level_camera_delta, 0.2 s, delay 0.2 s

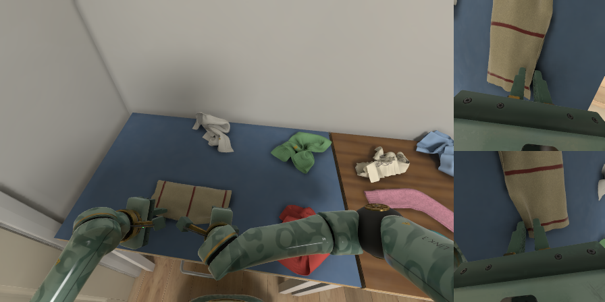R -31 582 202, -12 83 55, 15 -53 83, 15. L -188 582 220, 29 83 47, -14 52 -84, 16. Base. Head 0 52. Camera 1383, 0 79 62, 100 0 0

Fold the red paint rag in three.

R499489488493500501501 L497488487494501502501 B500500500 E500500
